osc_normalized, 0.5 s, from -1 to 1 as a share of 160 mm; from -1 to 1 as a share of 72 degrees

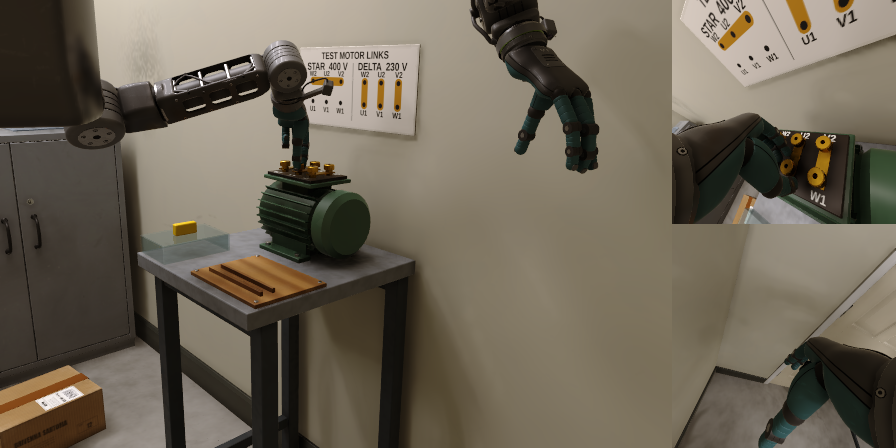R 629 -68 277, 3 3 -100, -7 -100 -3, 96, tips 15 -12 123, 21 106 124, 4 106 125, -13 107 122. L 515 494 189, 0 1 -100, -50 -86 -1, 31, tips 15 -24 125, 24 -70 126, 7 -70 125, -10 -40 66. Base. Camera 31 -580 370, 46 85 -26, 88 -47 2

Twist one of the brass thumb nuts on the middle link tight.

[0.000, 0.000, 0.000, 0.000, 0.000, 0.000, -1.00, 0.000, 0.000, 0.000, 0.000, 0.000, 0.000, 0.000, 0.000, 0.000, 0.000, 0.000, 0.000, 0.000, 0.000, -0.008, 0.000, 0.000, 0.000, 0.57, 0.001, -0.031, 0.000, 0.000, 0.037, 0.000, 0.000, 0.030, 0.000, 0.000, 0.000, 0.000, 0.000, 0.000, 0.000]
